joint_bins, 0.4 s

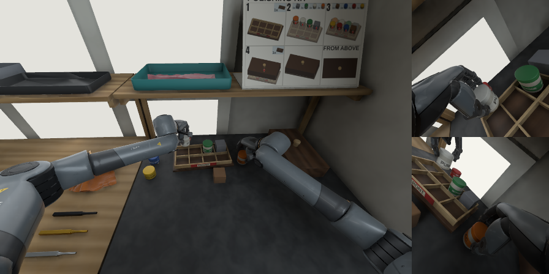R joints 33 43 -38 98 36 -53 26, 671 -147 44, 16 7 -98, 91 39 17, 42, tips 17 16 123, 26 75 125, 6 73 125, -14 43 56. L joints 60 52 -68 90 31 -49 66, 733 144 91, 23 -2 -97, -97 9 -23, 43, tips 17 -18 124, 26 -78 125, 6 -75 124, -14 -42 56. Torso joints 578. Base. Head 3 38. Camera 137 4 566, 79 4 -62, 5 -100 0

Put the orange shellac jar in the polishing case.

128 128 128 128 128 128 128 72 128 128 128 128 128 128 128 128 128 128 128 128 131 114 122 133 112 105 154 74 128 128 128 128 128 128 128 128 128 128 128 128 128 128 128 128 128 128
